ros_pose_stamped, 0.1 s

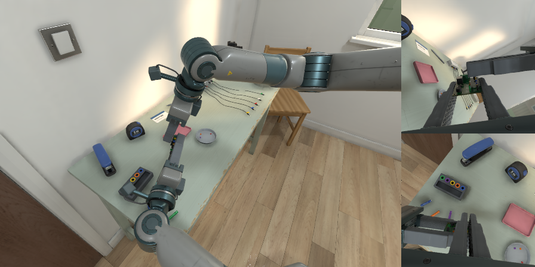R 741 -70 986, 32 15 -94, 43 -90 0, 4. L 716 -82 960, 42 -91 0, -31 -14 94, 44. Camera 453 230 1390, 37 -62 -69, -85 -53 3
right_pose: {position: {x: 0.7414, y: -0.0698, z: 0.9860}, orientation: {x: -0.960, y: -0.216, z: -0.175, w: 0.037}}
right_gripper: {position: 0.0043}
left_pose: {position: {x: 0.7161, y: -0.0824, z: 0.9596}, orientation: {x: 0.706, y: 0.029, z: 0.271, w: 0.653}}
left_gripper: {position: 0.0441}

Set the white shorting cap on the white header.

right_pose: {position: {x: 0.7401, y: -0.0710, z: 0.9858}, orientation: {x: -0.960, y: -0.216, z: -0.175, w: 0.037}}
right_gripper: {position: 0.0000}
left_pose: {position: {x: 0.7160, y: -0.0825, z: 0.9596}, orientation: {x: 0.706, y: 0.029, z: 0.271, w: 0.654}}
left_gripper: {position: 0.0344}
